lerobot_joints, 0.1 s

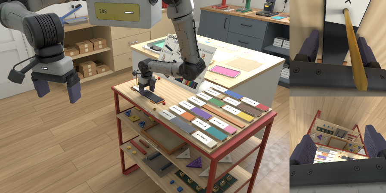R joints 86 2 -88 64 -95 90 -118, 594 57 438, 0 0 -100, 0 -100 0, 94. L joints -9 18 -113 94 -15 -81 -8, -170 35 34, 0 0 -100, -85 53 0, 67. Torso joints 626. Base. Camera 1046 479 757, -81 -31 -51, -34 94 -3
{"right_j1.pos": 85.6, "right_j2.pos": 2.1, "right_j3.pos": -88.2, "right_j4.pos": 64.3, "right_j5.pos": -94.6, "right_j6.pos": 89.5, "right_j7.pos": -117.8, "right_grip.pos": 100, "left_j1.pos": -9.2, "left_j2.pos": 17.6, "left_j3.pos": -112.5, "left_j4.pos": 94.0, "left_j5.pos": -15.2, "left_j6.pos": -81.3, "left_j7.pos": -7.7, "left_grip.pos": 71, "t1.pos": 626.1, "forward.pos": 0.0, "left.pos": 0.0, "turn_left.pos": 0.0}

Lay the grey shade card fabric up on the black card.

{"right_j1.pos": 85.6, "right_j2.pos": 2.1, "right_j3.pos": -88.3, "right_j4.pos": 64.3, "right_j5.pos": -94.6, "right_j6.pos": 89.5, "right_j7.pos": -117.8, "right_grip.pos": 100, "left_j1.pos": -9.1, "left_j2.pos": 17.7, "left_j3.pos": -112.5, "left_j4.pos": 94.4, "left_j5.pos": -15.2, "left_j6.pos": -81.6, "left_j7.pos": -7.8, "left_grip.pos": 71, "t1.pos": 626.1, "forward.pos": 0.0, "left.pos": 0.0, "turn_left.pos": 0.0}
